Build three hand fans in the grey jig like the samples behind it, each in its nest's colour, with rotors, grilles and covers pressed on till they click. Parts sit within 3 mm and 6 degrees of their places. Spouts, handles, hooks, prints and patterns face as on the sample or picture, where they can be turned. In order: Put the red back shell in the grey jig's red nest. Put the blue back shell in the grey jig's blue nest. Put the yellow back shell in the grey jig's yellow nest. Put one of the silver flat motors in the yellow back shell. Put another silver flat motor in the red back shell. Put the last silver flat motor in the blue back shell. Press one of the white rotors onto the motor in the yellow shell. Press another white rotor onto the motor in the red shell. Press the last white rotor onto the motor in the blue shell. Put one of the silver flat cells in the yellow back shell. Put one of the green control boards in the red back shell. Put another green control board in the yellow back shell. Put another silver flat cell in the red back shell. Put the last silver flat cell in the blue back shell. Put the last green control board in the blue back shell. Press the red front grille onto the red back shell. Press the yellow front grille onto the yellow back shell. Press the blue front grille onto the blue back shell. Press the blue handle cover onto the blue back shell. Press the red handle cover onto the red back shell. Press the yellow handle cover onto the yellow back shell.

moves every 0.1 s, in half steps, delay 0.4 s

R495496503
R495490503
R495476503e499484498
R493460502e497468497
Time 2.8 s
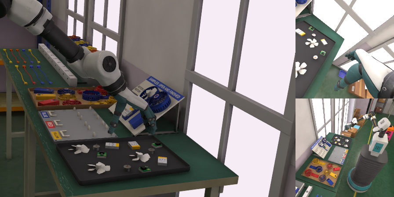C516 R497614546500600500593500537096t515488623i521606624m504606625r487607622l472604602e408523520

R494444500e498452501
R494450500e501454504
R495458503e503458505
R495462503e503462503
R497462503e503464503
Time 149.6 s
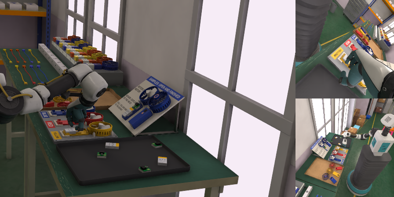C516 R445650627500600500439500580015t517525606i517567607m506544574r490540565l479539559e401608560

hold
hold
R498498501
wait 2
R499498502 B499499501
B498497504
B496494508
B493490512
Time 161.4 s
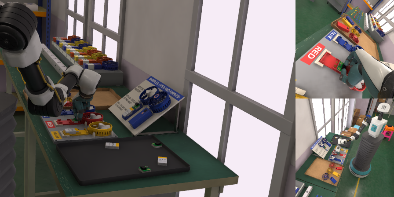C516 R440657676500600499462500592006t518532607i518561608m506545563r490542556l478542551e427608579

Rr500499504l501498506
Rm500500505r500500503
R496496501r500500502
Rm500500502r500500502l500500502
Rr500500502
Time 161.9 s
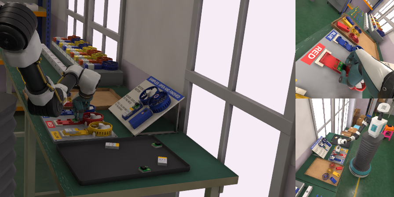C516 R440656675500600499462501592014t517527607i517568607m506543570r490540560l478540555e427609579

Rr500500502
Rr500500502
hold
R499488498502502501500t500499500
R501470498502504499500
R510462492502512499500
R527466483500524500500
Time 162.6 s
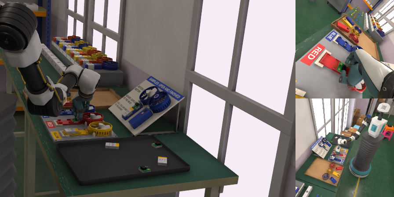C516 R440656676500600499462500592014t517527607i517568607m506543574r490540565l478539559e427608579

R547478473500534500500
R563484467500536500500
R572490461500536500500
R580492457500536500500
R585496454500538500500
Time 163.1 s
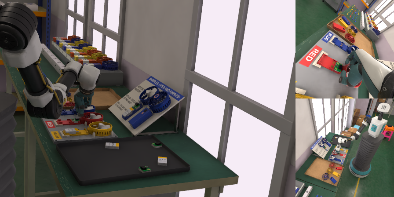C516 R442651674500600501470499595015t517526607i517568607m506543574r490540566l479539559e428610577

R587496453500538500500
R587498455500536500500
R589498453500536500500
R592498452500536500500
R592496452500536500500
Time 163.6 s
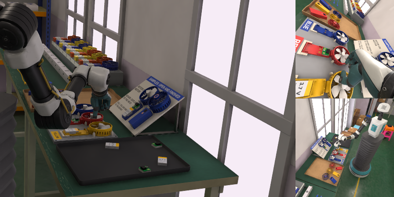C516 R462649665500600501503499600015t517526607i517568607m506543574r490540566l479539559e437615566

R592496452499538498500
R590498452499538498500
R587498453500536500500
R587498455500536500500
R584500456500536500500
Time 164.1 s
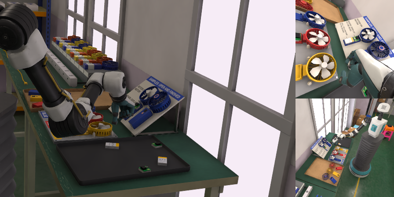C516 R486649653499600501535499594015t517526607i517568607m506543574r490540566l479539559e451615556

R579502459500536500500
R572506461501536498500
R563508467501536498500
R544512475498532499500
R526510486498524499500
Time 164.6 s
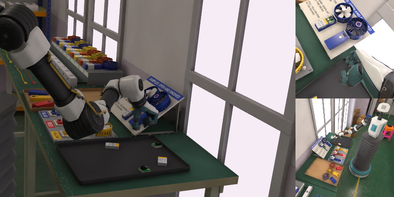C516 R509650641500600501564500577015t517526607i517568607m506543574r490540566l479539559e462610548

R510508494501514498500
R501502498501506498500
R497498497
hold
R499496498500500500500
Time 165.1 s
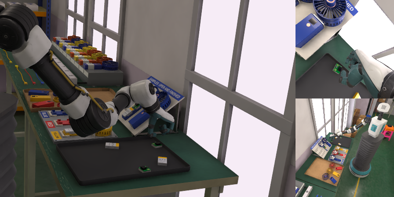C516 R524653634500600500583500555015t517526607i517568607m506543574r490540566l479539559e466608549

R498496499
R498496499
hold
hold
R498504501500498500500
R497514505
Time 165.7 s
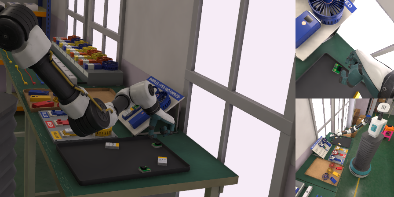C516 R525654634500600500585500553015t517526607i517568607m506543574r490540566l479539559e465608549

R497520505500498500500
R498522501
R498522499
R499520498
R499510498
Ri500501501
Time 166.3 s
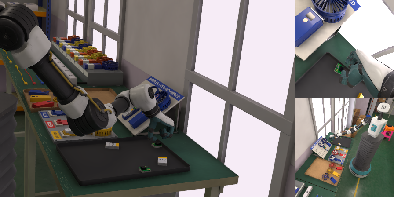C516 R525657635500600500584500554015t517526607i517568607m506543574r490540566l479539559e464608550

hold
Ri500501502
Ri499501502
Rt500505500i500497502
Ri500496501
hold
Rt500498500i500496501
Ri500496501
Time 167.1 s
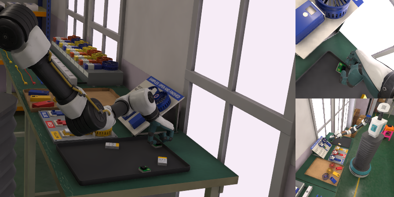C516 R525660635501600501584499554014t517526607i518567607m506543574r490540566l479539559e463609551

Ri500496501
Ri500496501
Ri500496501
Ri500496501
Ri500496501
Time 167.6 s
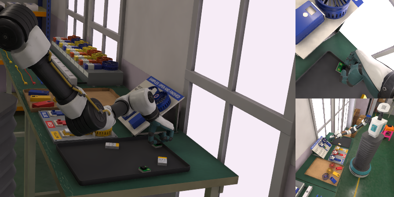C516 R525660635501600501584499554010t517528607i518562607m506543574r490540566l479539559e463609551

Ri500496501
Ri500496501
Rt500502499i500499500
Rt500505498i500498498m500500499r500501499l500500499
Rt501507497i501497497m500500497r500500497l501500497
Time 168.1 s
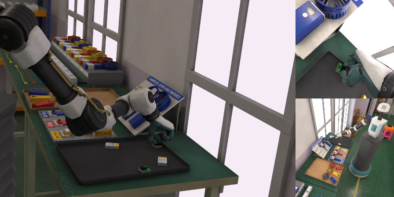C516 R525660635501600501584499554008t517527607i519556608m506543574r490540566l479539559e463609551

hold
R498490499498498501500t500504498m500500497r500500497
R498470501498496501500m500500497r500500497l501500498
R484452504498484501500
R459448508500466500500m500500497r500500497l500500498
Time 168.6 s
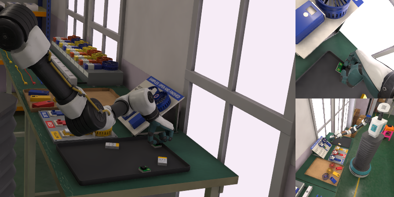C516 R525660635500600501584499554007t518529607i518557608m506543572r490540564l479539558e463609551

R429456510500452500500
R405466514500448500500m500500497r500501497l500500498
R390474518500446500500
R383482520499446502500m500500497r500501498l500501498
R383484520499446502500
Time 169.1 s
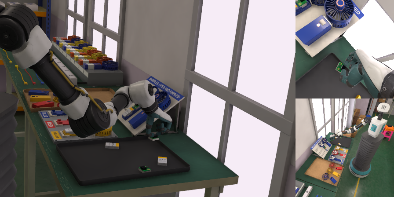C516 R520652636500600500574500567006t518530607i519558608m507544568r490540560l479539555e465608548

R382486522501446502500
R380488522501446502500m500501498r499501499l500501499
R381488520499446502500
R380490522500444500500
R385494521500444500500m500501500r500501499l500501499
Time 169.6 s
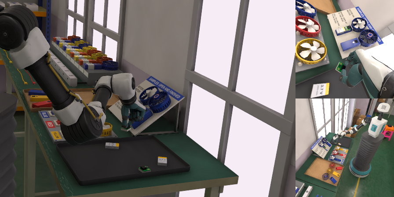C516 R491647641500600499534501594006t518530607i519558608m507544564r490541557l479540552e461613543

R398502518499446502500
R413512514499448502500
R437522510499458502500
R468530504500472500500
R490526499502486501500
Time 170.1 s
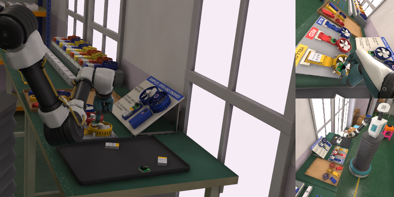C516 R461646646500600499486501599007t518530607i519558608m507545563r490542556l478542551e448618548

hold
R498500499
hold
hold
hold
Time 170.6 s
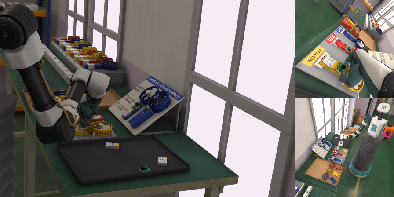C516 R451652648500600500460500592007t518530607i519558608m507545563r490542556l478542551e441620553

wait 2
R499500502500496500500
R501502504500490500500t498502497i501493497r500501500
R501508504
R499514502
R499518498
R499514498
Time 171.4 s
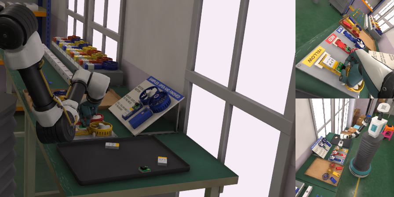C516 R451652648500600500459500591007t518530607i519558608m507545563r490542556l478542551e441619553

hold
hold
hold
R499498498t500501499i501497498
R499496498t501500500i500499500
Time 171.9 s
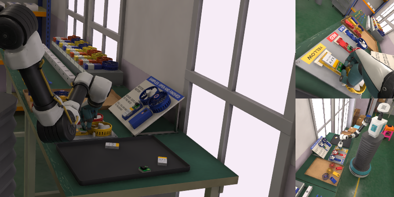C516 R451656649499600500456500590008t517529607i519558608m507545563r490543556l478542551e441619553

Rt500498500i500502500
Rt499495500i499504500
Rt499493501i499510500m500499503r500499502l500499501
Rt500498500m500499506r500497504l501497503
Rt501502500i499505500r500499505l500499504
R498486499501500498500t500495499i499510499m500500506r500499503l501499503
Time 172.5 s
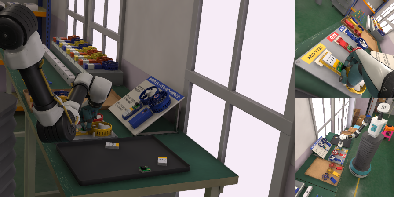C516 R451656649499600500456500590009t517528607i519559608m507545563r490543556l478542551e441619553

R499470498501502498500m500500505r500500502l501500506
R513462483501508498500i499507499m500499505r500500502
R536468460501518498500r500500502
R556480438500524500500t500499500r500500502
R565490428500524500500r500500502
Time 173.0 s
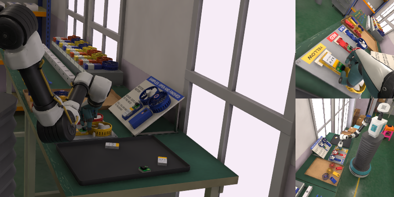C516 R451655649500600500456500590020t517523607i517571608m507544570r490541561l478540555e441619553

R567496427500524500500r500500502
R567502429500524500500r500500502
R564506430500524500500
R561510434500522500500r500499501
R550514445500520500500r500499501
